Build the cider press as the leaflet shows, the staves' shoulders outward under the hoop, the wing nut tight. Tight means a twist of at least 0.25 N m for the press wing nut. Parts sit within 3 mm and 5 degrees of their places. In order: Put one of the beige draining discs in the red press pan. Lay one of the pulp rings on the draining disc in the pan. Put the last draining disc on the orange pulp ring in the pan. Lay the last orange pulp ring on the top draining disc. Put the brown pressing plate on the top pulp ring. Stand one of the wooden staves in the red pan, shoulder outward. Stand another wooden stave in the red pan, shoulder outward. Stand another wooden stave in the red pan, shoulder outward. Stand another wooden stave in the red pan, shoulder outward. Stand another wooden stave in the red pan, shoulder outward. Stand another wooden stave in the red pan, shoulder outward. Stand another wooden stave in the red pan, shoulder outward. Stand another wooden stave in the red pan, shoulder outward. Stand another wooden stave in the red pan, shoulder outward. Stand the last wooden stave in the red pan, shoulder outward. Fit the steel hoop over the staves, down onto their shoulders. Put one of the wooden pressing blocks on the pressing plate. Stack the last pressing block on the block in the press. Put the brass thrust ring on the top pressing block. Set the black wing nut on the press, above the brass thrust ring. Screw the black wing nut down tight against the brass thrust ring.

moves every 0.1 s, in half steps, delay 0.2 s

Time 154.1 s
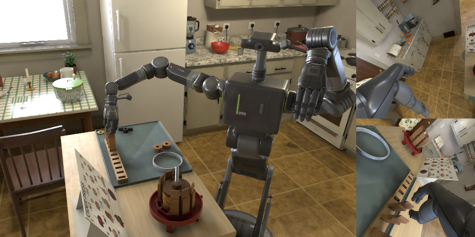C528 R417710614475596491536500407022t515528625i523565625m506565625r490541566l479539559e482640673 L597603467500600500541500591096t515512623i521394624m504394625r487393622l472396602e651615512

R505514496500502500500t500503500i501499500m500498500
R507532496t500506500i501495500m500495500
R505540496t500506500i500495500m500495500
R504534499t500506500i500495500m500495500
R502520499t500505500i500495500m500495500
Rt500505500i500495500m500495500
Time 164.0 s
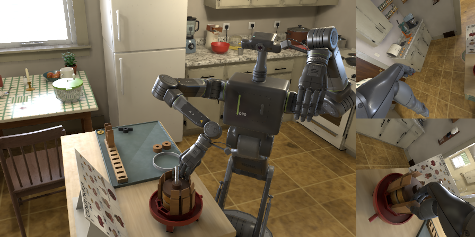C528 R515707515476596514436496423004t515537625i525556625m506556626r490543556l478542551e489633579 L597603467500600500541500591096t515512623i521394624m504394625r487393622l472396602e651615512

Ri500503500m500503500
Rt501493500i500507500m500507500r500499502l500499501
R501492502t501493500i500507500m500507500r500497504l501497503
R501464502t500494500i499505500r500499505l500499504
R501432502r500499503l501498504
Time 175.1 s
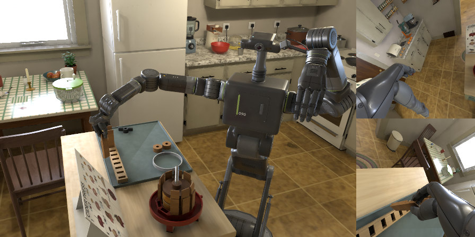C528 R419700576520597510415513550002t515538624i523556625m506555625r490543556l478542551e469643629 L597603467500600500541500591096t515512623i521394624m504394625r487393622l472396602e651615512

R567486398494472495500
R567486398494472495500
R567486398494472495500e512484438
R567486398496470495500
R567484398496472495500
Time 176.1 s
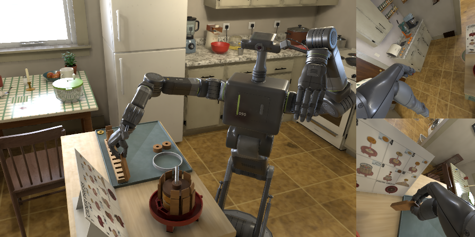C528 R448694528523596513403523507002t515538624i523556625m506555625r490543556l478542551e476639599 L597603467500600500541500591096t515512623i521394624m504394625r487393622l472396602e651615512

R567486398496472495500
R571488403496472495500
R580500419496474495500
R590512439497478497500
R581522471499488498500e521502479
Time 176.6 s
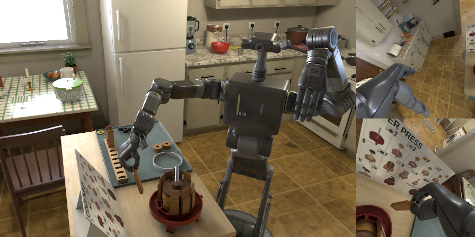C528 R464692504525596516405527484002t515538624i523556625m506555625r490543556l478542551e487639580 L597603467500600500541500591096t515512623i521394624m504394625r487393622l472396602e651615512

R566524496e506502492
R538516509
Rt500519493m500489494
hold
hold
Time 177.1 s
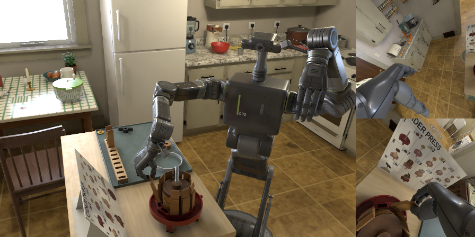C528 R477697500524595517406528479002t514538624i523556625m506555625r490543556l478542551e489640577 L597603467500600500541500591096t515512623i521394624m504394625r487393622l472396602e651615512

hold
hold
hold
R501498504
hold
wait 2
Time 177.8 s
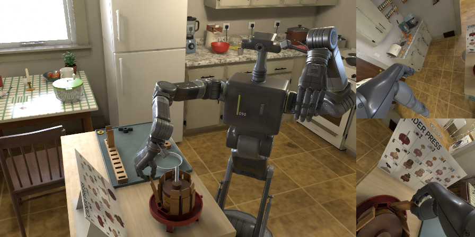C528 R477697500525595517406528479002t514538624i523555625m507555625r490543556l478542551e489640577 L597603467500600500541500591096t515512623i521394624m504394625r487393622l472396602e651615512

R506504505498502501500
R511512507497502499500
R511516507
R508514506
R504512505
R503512503
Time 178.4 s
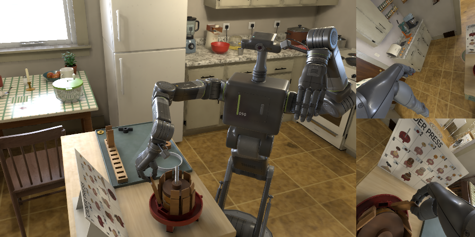C528 R479700501525595516406528479002t514538624i523555625m507555625r490543556l478542551e488641578 L597603467500600500541500591096t515512623i521394624m504394625r487393622l472396602e651615512

R501508502
R501506502
R495502506
R492500509
R488498510
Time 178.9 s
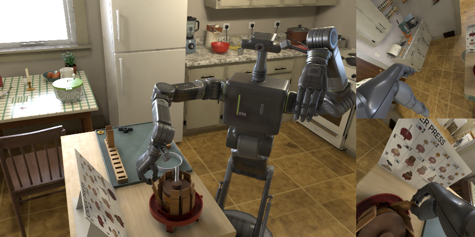C528 R479703501525595516406528479002t514538624i523555625m507555625r490543556l478542551e487642579 L597603467500600500541500591096t515512623i521394624m504394625r487393622l472396602e651615512

R492498509499500503500
R509496501502498512500t502519492
R526496496505498524500
R541496491508496531500
R543500491508498533500
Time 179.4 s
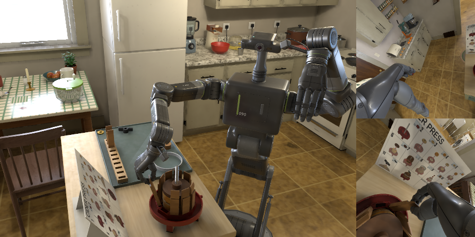C528 R478703502521596517405524479002t514538624i523555625m507555625r490543556l478542551e488641578 L597603467500600500541500591096t515512623i521394624m504394625r487393622l472396602e651615512

R541502491509498529500e542488460
R533506492508500525500e539496465
R524510495505500517500e530502474
R516516499
R507514502
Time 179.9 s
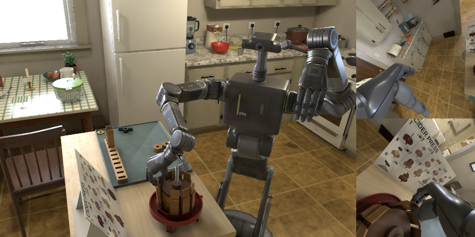C528 R486704500497597524402503478002t514538624i523555625m507555625r490543556l478542551e496640570 L597603467500600500541500591096t515512623i521394624m504394625r487393622l472396602e651615512

R503512503500500500500
R501506502
hold
hold
R501500502t501510497i499495498m499494497
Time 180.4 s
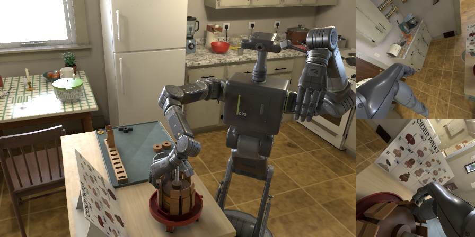C528 R487707500495597524402501478002t514537624i523555625m507555625r490543556l478542551e497641569 L597603467500600500541500591096t515512623i521394624m504394625r487393622l472396602e651615512

R501502502t500501500i500499500m500499500
Rt500499500i500501500m500501500
Rt500499500i500502500m500502500
Rt500499500i500503500m500503500
Rt500498500i500503500m500503500
Rt501493500i500507500m500508500r500498503l501498502
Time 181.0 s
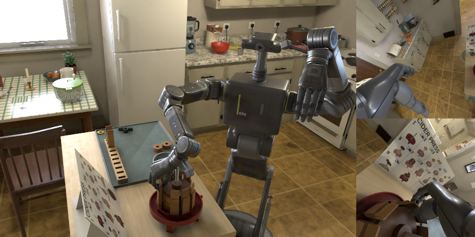C528 R487708499495597525402501478008t514535624i523558625m507558625r490543556l478542551e497642569 L597603467500600500541500591096t515512623i521394624m504394625r487393622l472396602e651615512

R501492504r500497504l500499503
R501470502i500505500r500499505l501498506
R499446504r500500503l500500504
R494438521500506500500r500500502l500500502
R488446543500512500500r500500502l500500502
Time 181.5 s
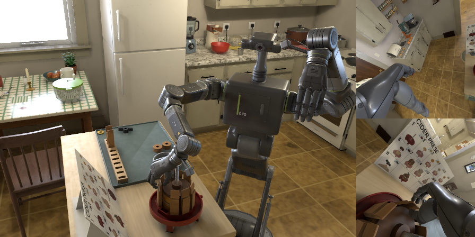C528 R487703500495597524402501478021t515528624i523564625m507565625r490541561l478540556e496639570 L597603467500600500541500591096t515512623i521394624m504394625r487393622l472396602e651615512

R477468576500520500500r500500502e460470548
R469484602500526500500r500500502e447478565
R463498618500530500500r500500502l501500501
R459500619500532500500r500500502l501500501
R455500619502534499500r500500502
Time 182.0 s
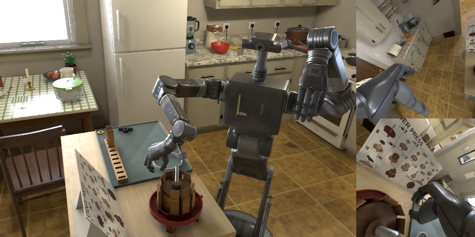C528 R481696521500597524400500497022t515528624i523565625m507565625r490541564l478540558e486634582 L597603467500600500541500591096t515512623i521394624m504394625r487393622l472396602e651615512

R452500615502534499500l500499501
R447500613503532501500e458500586
R442500612501532502500
R437500607502534499500
R434500604502534499500
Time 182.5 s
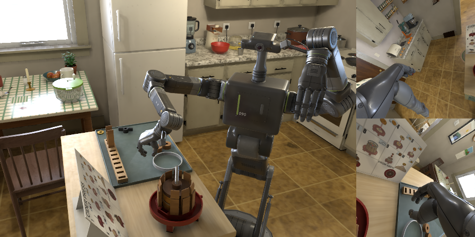C528 R469696548506597523403500525022t515528624i523565625m507565625r490541566l478539560e475634604 L597603467500600500541500591096t515512623i521394624m504394625r487393622l472396602e651615512

R429498603502532499500
R429498602501532502500
R429498602500532500500e487520586
R431500601500532500500e493516578
R429500602500532500500
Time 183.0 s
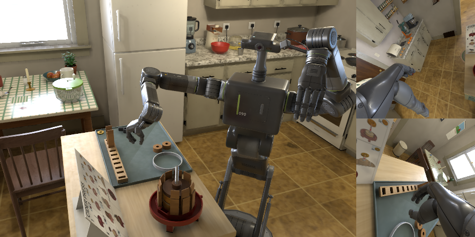C528 R454697570512597522412500548022t515528624i523565625m507565625r490541566l478539560e470639626 L597603467500600500541500591096t515512623i521394624m504394625r487393622l472396602e651615512

R429500602503532501500
R431498601503532501500e504516566
R431498601501532502500e506510561
R430498599501532502500e508506554
R431498601501532502500e509512550
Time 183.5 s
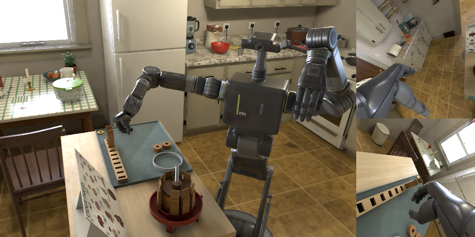C528 R435697597518597517430501572022t515528624i523565625m507565625r490541566l478539560e470643644 L597603467500600500541500591096t515512623i521394624m504394625r487393622l472396602e651615512

R431498601503532501500e508514539
R431498603503532501500
R431498601502530499500
R432502598500530500500
R436522591501530502500e499518503
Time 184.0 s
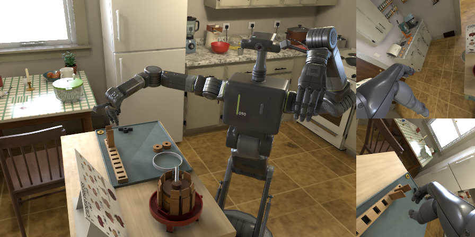C528 R418698622523597512451501587022t515528624i523565625m507565625r490541566l478539560e472647653 L597603467500600500541500591096t515512623i521394624m504394625r487393622l472396602e651615512

R447544579501526502500e496516493
R467558550503516501500e495514489
R486556521
R499538503501500502500
hold
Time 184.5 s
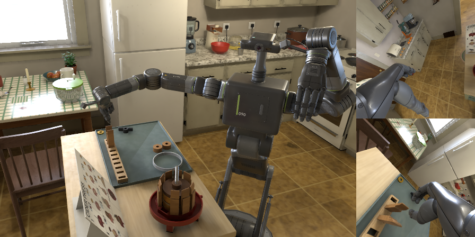C528 R409708635525596509465500594022t515528624i523565625m507565625r490541566l478539560e471650651 L597603467500600500541500591096t515512623i521394624m504394625r487393622l472396602e651615512

R504500499
hold
hold
hold
hold
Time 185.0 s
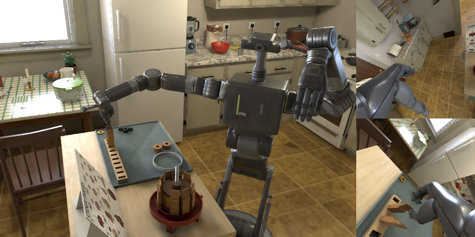C528 R409711635524597509465500594022t515528624i523565625m507565625r490541566l478539560e471651651 L597603467500600500541500591096t515512623i521394624m504394625r487393622l472396602e651615512

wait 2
R503514497t500505500i500496500m500496500
R505532496
R503542497t500505500i500496500m500496500
R504536499t500505500i500496500m500496500
R502520499t500504500i500496500m500496500
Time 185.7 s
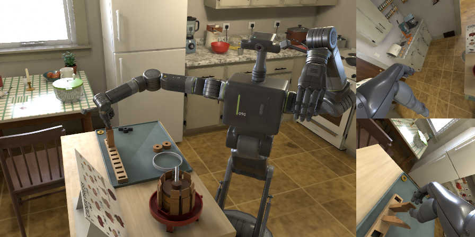C528 R409716635524597509465500594014t515532624i523561625m507561625r490541566l478539560e471651650 L597603467500600500541500591096t515512623i521394624m504394625r487393622l472396602e651615512

Rt500504500i500496500m500496500
Rt500505500i500495500m500495500
Rt500501500i500495500m500495500
Rt500504498i500499499m500499499
Rt501513496i499496498m499496498r500500498l501501498
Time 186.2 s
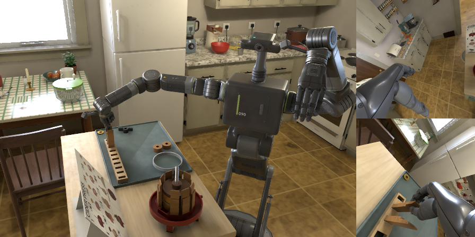C528 R409719634524597509465500594005t515535625i524555626m507556626r490541566l478539560e470652649 L597603467500600500541500591096t515512623i521394624m504394625r487393622l472396602e651615512

Rt502521492i498493497m499494496r500500497
Rt502522491i498491496m499491495l501501497
Ri498489496m499490495r500500497
R504484501t502520492r500500497l500500498
R504464501l500500498
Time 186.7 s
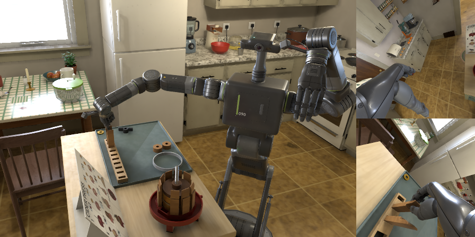C528 R409719634524597509465500594002t515539624i523556625m506556625r490541563l479540557e470652649 L597603467500600500541500591096t515512623i521394624m504394625r487393622l472396602e651615512

R503444501r500500497l500500498
R503434501
R506438500500492500500r500501497l500501498
R511450501501478502500
R515460500501466502500
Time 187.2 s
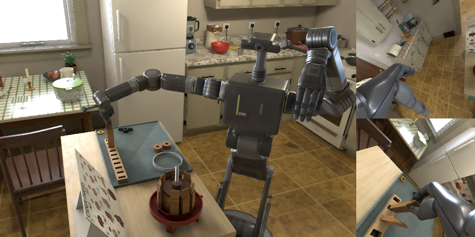C528 R409706634524597510462500592002t515539624i523556625m506556625r490541558l478541553e471651652 L597603467500600500541500591096t515512623i521394624m504394625r487393622l472396602e651615512

R515466502500460500500r500501498l500501498
R517466501500458500500
R517466501500456500500
R519466500500456500500
R517466501502456499500
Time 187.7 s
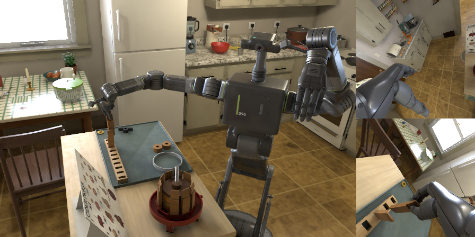C528 R412698635518597517433500574002t515539624i523556625m506556625r490542556l478542551e475656663 L597603467500600500541500591096t515512623i521394624m504394625r487393622l472396602e651615512

R517466501500458500500
R516466499501458502500
R517468501500458500500
R519468500500458500500
R519470500500458500500
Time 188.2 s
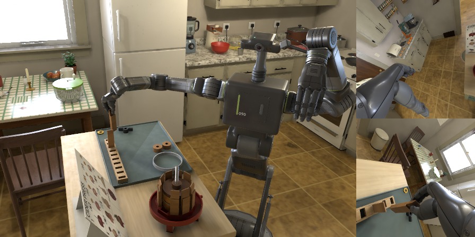C528 R415691635511597522413499549002t515539624i523556625m506556625r490542556l478542551e480662672 L597603467500600500541500591096t515512623i521394624m504394625r487393622l472396602e651615512

R518470499500458500500
R518472497500456500500
R520472496500456500500
R519474494500458500500t501520492i498488495r500501500
R521476494500458500500e518522517
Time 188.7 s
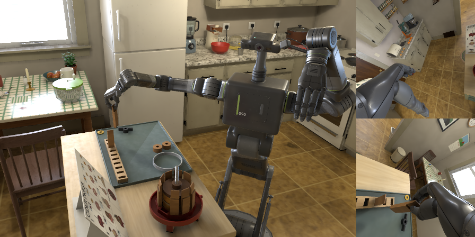C528 R419685635503597525401499514002t515539624i523556625m506556625r490542556l478542551e485667679 L597603467500600500541500591096t515512623i521394624m504394625r487393622l472396602e651615512

R520478492498458501500e517524516
R520480492498456501500e517522514
R522480489500458500500
R522482489500458500500
R522484489500458500500
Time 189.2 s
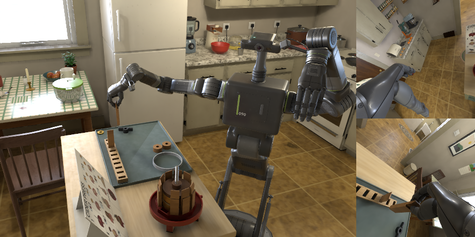C528 R423680633494597524402499479002t515538624i524556625m506556625r490543556l478542551e490671682 L597603467500600500541500591096t515512623i521394624m504394625r487393622l472396602e651615512

R523488487500456500500
R522488485498456501500
R524490484498458501500e509516503
R524490484500458500500e509520503
R524492482500458500500
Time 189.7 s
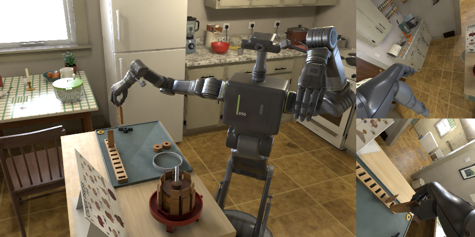C528 R428677629484597519418498443002t515538624i524556625m506556625r490543556l478542551e493674685 L597603467500600500541500591096t515512623i521394624m504394625r487393622l472396602e651615512

R523494480500456500500
R525496478500458500500
R525498478498458501500
R526500477497458499500e501510496
R526500477499456498500e501512496
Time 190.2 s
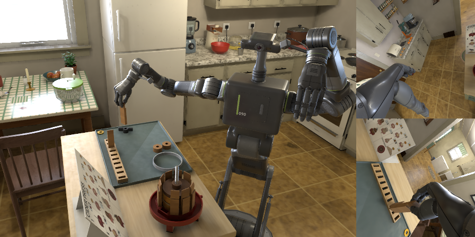C528 R433677624478597512444498418002t515538624i524556625m506556625r490543556l478542551e494677686 L597603467500600500541500591096t515512623i521394624m504394625r487393622l472396602e651615512

R526500477500456500500e498508494
R525500478500458500500e496502495
R525502478500458500500e497502497
R530500470499462498500e494500494
R540502460499468498500e494500494
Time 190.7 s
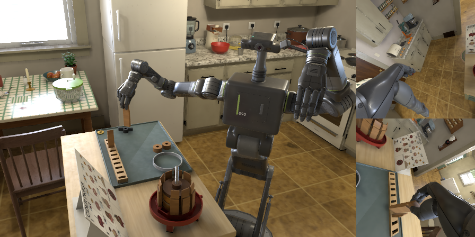C528 R438677619476597505473498404002t515538624i524556625m506556625r490543556l478542551e494678685 L597603467500600500541500591096t515512623i521394624m504394625r487393622l472396602e651615512

R556502443498486501500e497500497
R571506426498508501500e494494495
R584506413497526499500e490486495
R589508408497532499500e476474482
R588508406498532501500e465462473
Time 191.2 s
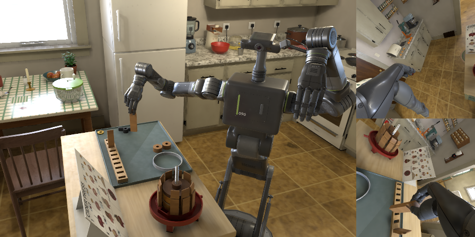C528 R452679604476597502479497402002t515538624i524556625m506556625r490543556l478542551e492677683 L597603467500600500541500591096t515512623i521394624m504394625r487393622l472396602e651615512

R587508408498532501500e452448458
R587506408497532499500e442430440
R587510408497532499500
R586508406496532499500
R589508408496534499500
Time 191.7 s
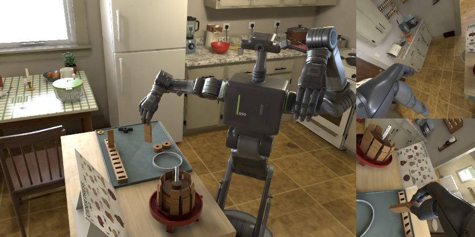C528 R472681582477597508454496411002t515538624i524556625m506556625r490543556l478542551e480663672 L597603467500600500541500591096t515512623i521394624m504394625r487393622l472396602e650615512

R589506408496534499500
R591506407497532499500e473382324
R589508408497532499500t503519492i497488495e499388314
R587506408498532501500e521404311
R589508410498532501500e541432314
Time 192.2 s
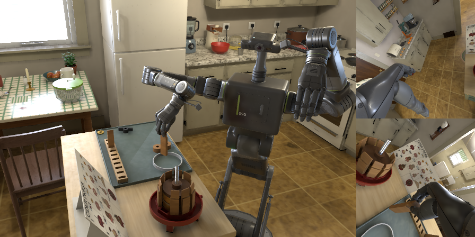C528 R493684559480597512432495427002t515538624i524556625m506556625r490543556l478542551e470636634 L597603467500600500541500591096t515512623i521394624m504394625r487393622l472396602e651615512

R589506410498532501500e558446323
R589508410498532501500e581440337
R590506412496532501500e599440354
R572504430496526501500e588454393
R541500464e550478445
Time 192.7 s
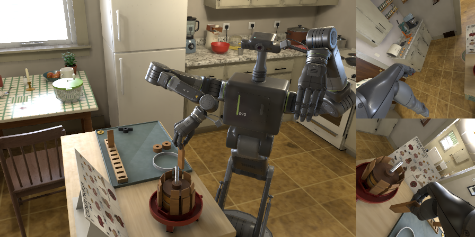C528 R513687537483597516415493448002t515538624i523556625m506556625r490543556l478542551e485621592 L597603467500600500541500591096t515512623i521394624m504394625r487393622l472396602e651615512

hold
R497498505
hold
hold
hold
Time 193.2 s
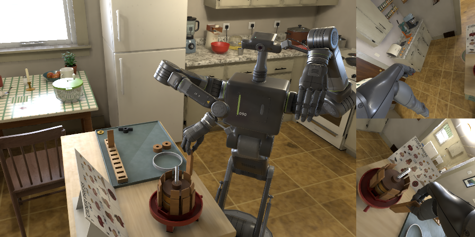C528 R518687532483597516412493454002t515538624i523556625m506556625r490543556l478542551e491618585 L597603467500600500541500591096t515512623i521394624m504394625r487393622l472396602e651615512

R534502467500512500500e541498456
R565506434500524500500e588488418
R587510410498532501500e619496396
R580512413497532503500e610514409
R551524434488526510500t502519493e582524433
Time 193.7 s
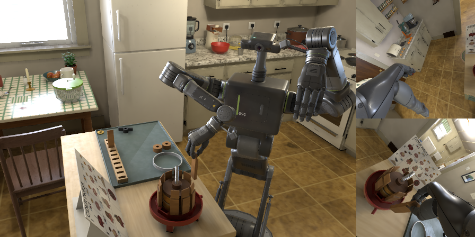C528 R527688522486597518407493465002t515538624i523556625m506556625r490543556l478542551e504617573 L597603467500600500541500591096t515512623i521394624m504394625r487393622l472396602e651615512

R514532464483514518500
R482536489475504522500
R468534504477500522500
R475522506486498515500
R489508504
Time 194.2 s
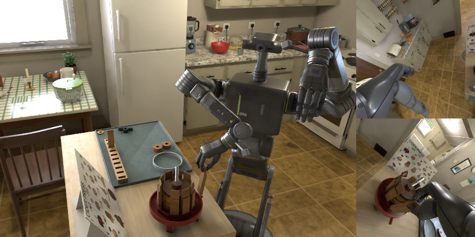C528 R529697512473596506406474479002t515538624i523555625m506556625r490543556l478542551e516621563 L597603467500600500541500591096t515512623i521394624m504394625r487393622l472396602e651615512

R499498503498500501500
hold
hold
hold
R499498503
